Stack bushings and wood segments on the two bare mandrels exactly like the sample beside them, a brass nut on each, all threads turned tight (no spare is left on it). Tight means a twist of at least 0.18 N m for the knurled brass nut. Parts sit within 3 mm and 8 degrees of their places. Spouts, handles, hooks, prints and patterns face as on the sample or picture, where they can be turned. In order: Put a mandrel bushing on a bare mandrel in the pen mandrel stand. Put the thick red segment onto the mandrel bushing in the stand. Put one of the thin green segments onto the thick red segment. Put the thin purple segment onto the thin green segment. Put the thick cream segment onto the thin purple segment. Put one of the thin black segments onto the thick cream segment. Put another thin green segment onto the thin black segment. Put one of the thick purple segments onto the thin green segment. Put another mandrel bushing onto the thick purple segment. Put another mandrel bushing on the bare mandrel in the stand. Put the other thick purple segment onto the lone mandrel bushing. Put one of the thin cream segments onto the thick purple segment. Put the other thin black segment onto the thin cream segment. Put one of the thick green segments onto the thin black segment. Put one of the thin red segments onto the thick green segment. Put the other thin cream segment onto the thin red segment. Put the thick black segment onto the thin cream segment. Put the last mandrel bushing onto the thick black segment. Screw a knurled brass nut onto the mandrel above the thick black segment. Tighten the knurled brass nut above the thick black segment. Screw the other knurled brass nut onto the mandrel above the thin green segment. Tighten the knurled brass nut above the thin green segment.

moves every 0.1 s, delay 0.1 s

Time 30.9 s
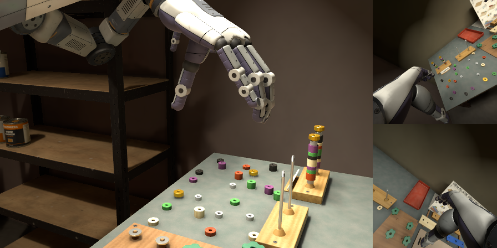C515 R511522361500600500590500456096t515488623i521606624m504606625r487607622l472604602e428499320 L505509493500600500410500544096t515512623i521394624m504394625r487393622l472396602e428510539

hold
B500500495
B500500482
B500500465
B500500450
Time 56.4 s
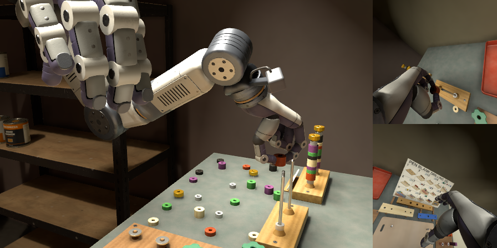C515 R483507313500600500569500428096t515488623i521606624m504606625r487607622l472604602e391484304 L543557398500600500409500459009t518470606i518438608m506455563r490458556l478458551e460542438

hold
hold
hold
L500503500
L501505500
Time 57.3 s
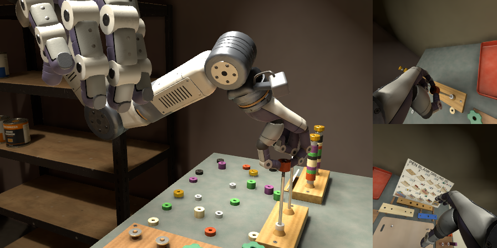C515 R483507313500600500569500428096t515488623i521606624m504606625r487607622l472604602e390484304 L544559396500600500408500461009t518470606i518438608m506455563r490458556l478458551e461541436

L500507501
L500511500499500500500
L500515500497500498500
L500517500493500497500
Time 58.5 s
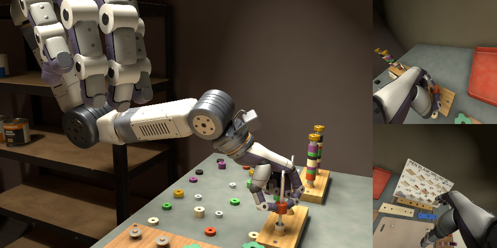C515 R483507313500600500569500428096t515488623i521606624m504606625r487607622l472604602e390484304 L544581395514594467408500461009t518470606i518437608m506455563r490458556l478458551e445549446

L500513500
hold
Lt499497498i502507496r500499499
hold
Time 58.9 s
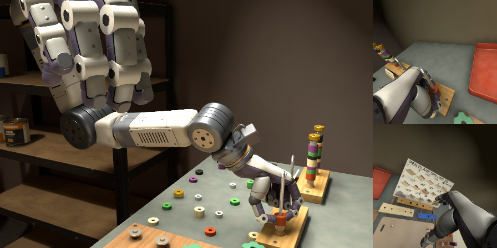C515 R483507313500600500569500428096t515488623i521606624m504606625r487607622l472604602e390484304 L544585395514593467408500461009t518470606i518437608m506455563r490458556l478458551e444550446

hold
L500500500t500498499i500504498
Lt501500500i499500500r500501500
L500501500t500502500i499498500
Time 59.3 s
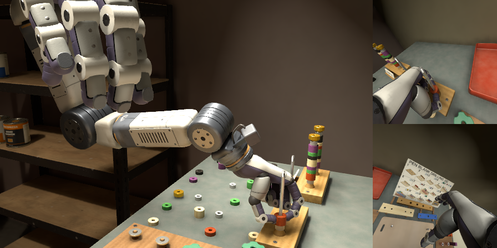C515 R483507313500600500569500428096t515488623i521606624m504606625r487607622l472604602e390484304 L544585395514593467408500461009t517470606i518437608m506455563r490457556l478458551e444550446

Lt500505501i500496500
Lt499508501i499493500m500501503r500501502l500501501
Lt499506500i499494499m500501505r500501504l501503503
Lt499502499i499497499m500500506r500501507l500501504
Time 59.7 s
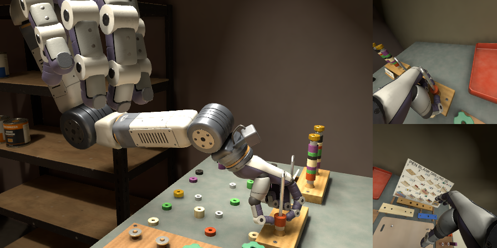C515 R483507313500600500569500428096t515488623i521606624m504606625r487607622l472604602e390484304 L544586395514593467408500461017t517476607i517432608m506455564r490459557l478459551e444550446

Lt500499499m500500506l500501503
Lm500500505l500500502
L500499501m500501504r500500502l500500503
L498498503501500500500m500501503r500500502
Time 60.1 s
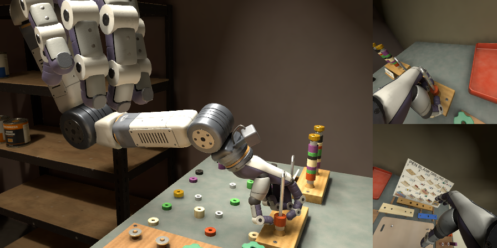C515 R483507313500600500569500428096t515488623i521606624m504606625r487607622l472604602e390484304 L544586395514593467408500461018t517476606i517430607m506456572r490459563l478460555e444550446

L494496507502500501500r500500502l500500503
L489494514506500503500r500500502
L486493522511500505500l501500501
L484495529516500506500l501500501
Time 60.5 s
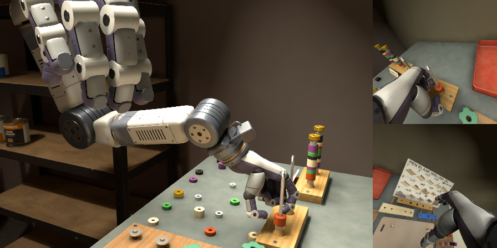C515 R483507313500600500569500428096t515488623i521606624m504606625r487607622l472604602e390484304 L541584399512595472408500461018t517476606i517430607m506457574r490460565l478460559e443550447

L483498537518501507500
L483502543516501507500l500501501
L484505549512501506500e493498532
L485509550508500504500e488498535
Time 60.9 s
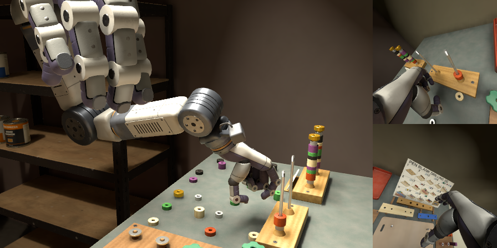C515 R483507313500600500569500428096t515488623i521606624m504606625r487607622l472604602e390484304 L534584415503600494408500462018t517476606i517430607m506457574r490460566l479461559e442550454

L486511550505500502500e484497536
L489513542503500501500
L492513529
L496511515
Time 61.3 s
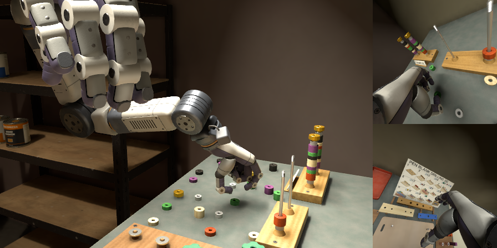C515 R483507314500600500569500428096t515488623i521606624m504606625r487607622l472604602e390484304 L529588434500600500407500462018t517476606i517430607m506457574r490460566l478461560e436549468

hold
L500502501
hold
L500500500
L500501500
L500506500
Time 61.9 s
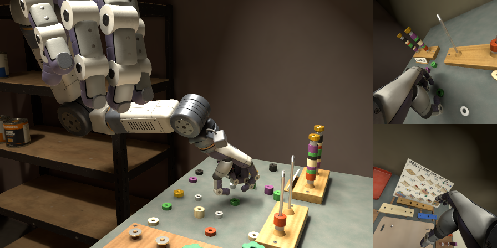C515 R483507313500600500569500428096t515488623i521606624m504606625r487607622l472604602e390484304 L528590436500600500407500462018t517476606i517430607m506457574r490460566l478461560e434549470

L500511499
L500514499
L500513500
L500510500
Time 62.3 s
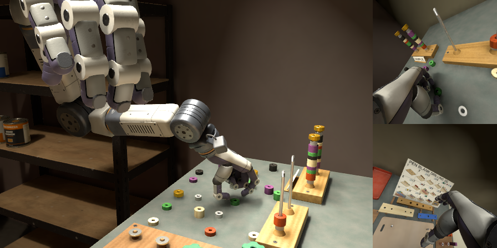C515 R483507313500600500569500428096t515488623i521606624m504606625r487607622l472604602e390484304 L528594436500600500407500462018t517476606i517430607m506457574r490460566l478461560e433549469

L500507500
L500504500
hold
hold
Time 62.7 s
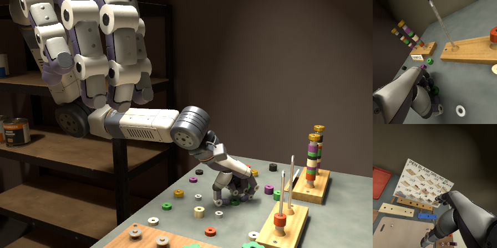C515 R483507313500600500569500428096t515488623i521606624m504606625r487607622l472604602e390484304 L528597436500600500407500462017t517476606i517430607m506457574r490460566l478461560e433549469

Lt500495500i500504500
hold
Li500504500
Li500504501
Li500504501
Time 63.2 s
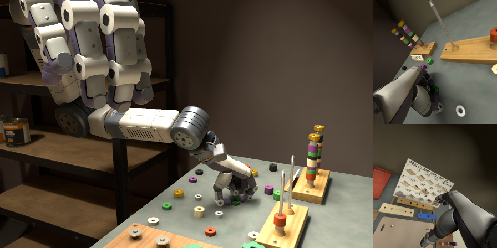C515 R483507313500600500569500428096t515488623i521606624m504606625r487607622l472604602e390484304 L528597436500600500407500462011t517472606i517434607m506457574r490460566l478461560e433549469

Lt500503500i500505500
Lt500502500i500501500
Lt500499499i500502499l501500499
L500501500t501495498i501503498m500500497r500500497l501500497
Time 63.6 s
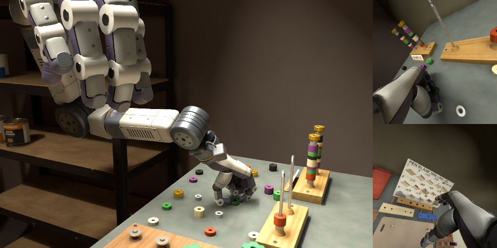C515 R483507313500600500569500428096t515488623i521606624m504606625r487607622l472604602e390484304 L528597436500600500407500462011t517473606i518437608m506457574r490460566l478461560e433549469

Lt501494498i501504498
Lm500500497r500500497
Li500504499m500500497r500500497l501500497
Lm500500497
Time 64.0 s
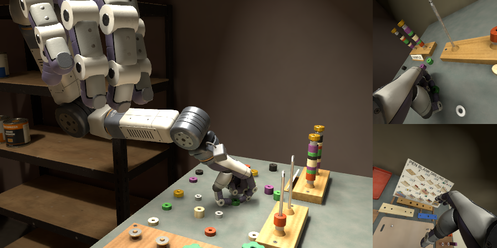C515 R483507313500600500569500428096t515488623i521606624m504606625r487607622l472604602e390484304 L528597436500600500407500462008t518470605i518437607m506456571r490460563l479461557e433549469

Lt500497499m500500497r500500497
Lm500500497r500500497l500500498
L500500500
L500496500m500500497r500499497l500499498
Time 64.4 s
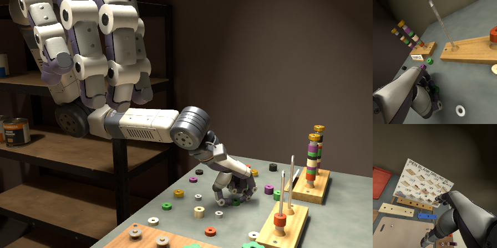C515 R483507313500600500569500428096t515488623i521606624m504606625r487607622l472604602e390484304 L528597436500600500407500462008t518469606i518437607m506456567r491460560l479461554e433549469

L500490498
L499479494i501506498m500500497r499499498l500499499
L499468488
L501458478
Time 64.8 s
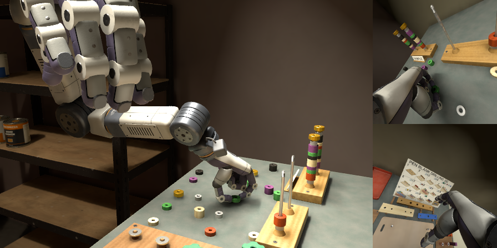C515 R483507314500600500569500428096t515488623i521606624m504606625r487607622l472604602e390484304 L528593435500600500407500462008t518469606i518437608m506456564r490459557l479460552e433549469

L504454469t499498499i501505498m500499499r500498499l500499499e523499482
L508454462e530497475
L512456459e534495469
L516460457e536493463
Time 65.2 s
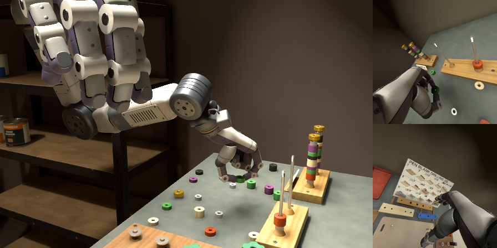C515 R483507314500600500569500428096t515488623i521606624m504606625r487607622l472604602e390484304 L529576424501600500408500462008t518469606i518437608m506456563r490458556l478459551e441549462

L520463455500499501500e538489459
L524468455
L526473457
L522486466
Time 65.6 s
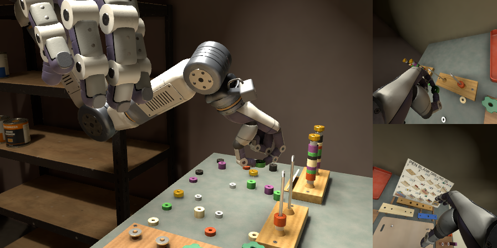C515 R483507314500600500569500428096t515488623i521606624m504606625r487607622l472604602e391484304 L537561407500600500408500461008t517469606i518437608m506455563r490457556l478459551e455545447

L515496477
L508501489
hold
hold
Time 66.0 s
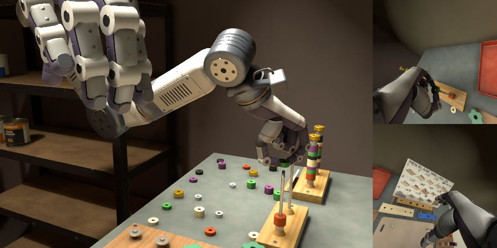C515 R483507313500600500569500428096t515488623i521606624m504606625r487607622l472604602e390484304 L543558396499600500408499461008t517469606i518437608m506455563r490457556l478459551e462541437

hold
hold
L500503500
L500505500
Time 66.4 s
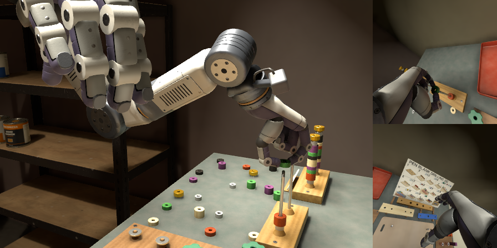C515 R483507313500600500569500428096t515488623i521606624m504606625r487607622l472604602e390484304 L543558397500600500408500461008t517469606i518437608m506455563r490457556l478459551e462541437

L500506500
L500505500
L500505500
L500505500
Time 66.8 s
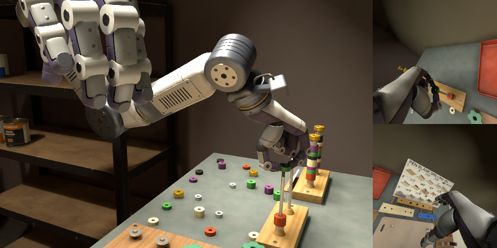C515 R483507314500600500569500428096t515488623i521606624m504606625r487607622l472604602e390484304 L544560397500600500408500461008t517469606i518437608m506455563r490457556l478459551e461541437

L500508500
L500512500499500499500
L500516501495500497500
L500518501490500495500
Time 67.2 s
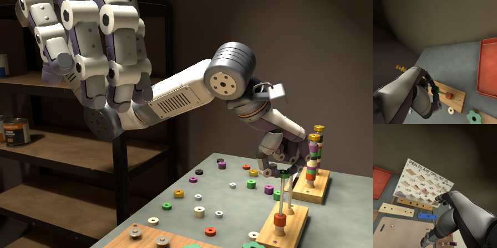C515 R483507313500600500569500428096t515488623i521606624m504606625r487607622l472604602e390484304 L544563396500600499408500461008t517469606i518437608m506455563r490457556l478459551e460542438

L499522501485500494500
L499524501482500493500
L500526501482500492500
L500527501483500493500
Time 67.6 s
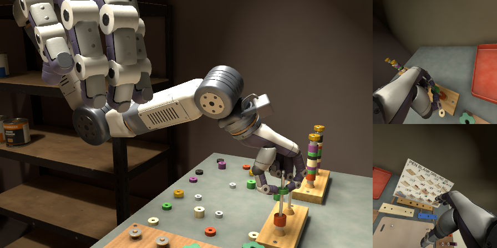C515 R483507314500600500569500428096t515488623i521606624m504606625r487607622l472604602e390484304 L544572396508597479408500461008t517469606i518437608m506455563r490457556l478459551e452546443

L500525501489500495500
L500523500e491503507
L500515500
hold
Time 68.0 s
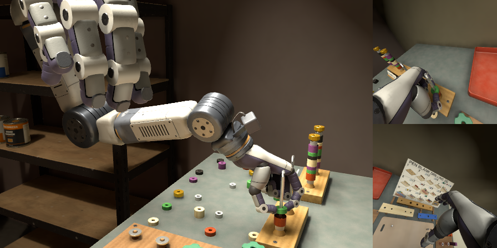C515 R483507313500600500569500428096t515488623i521606624m504606625r487607622l472604602e390484304 L544581396514593467408500461008t517470606i518437608m506455563r490457556l478459551e445550447

hold
hold
hold
Li501504498
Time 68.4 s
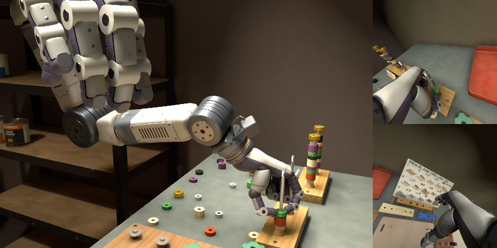C515 R483507313500600500569500428096t515488623i521606624m504606625r487607622l472604602e390484304 L544582396514593467408500461008t517470606i518437608m506455563r490457556l478459551e445550447

L500501500t500499500i500501500
Lt500501500i500499500
Lt500504501i500497500
Lt499506500i499495499
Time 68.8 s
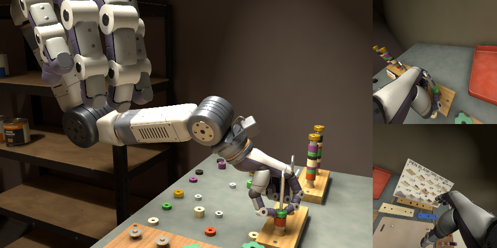C515 R483507313500600500569500428096t515488623i521606624m504606625r487607622l472604602e390484304 L544582396514593467408500461009t517470607i518436608m506455563r490457556l478459551e445550447

Lt499507501i499494499m500501505r500500503l500500503
Lt500503500i499496500m500502507r500501504l500501503
Lm500501509r500502507l501502506
Lt500499499m500500506
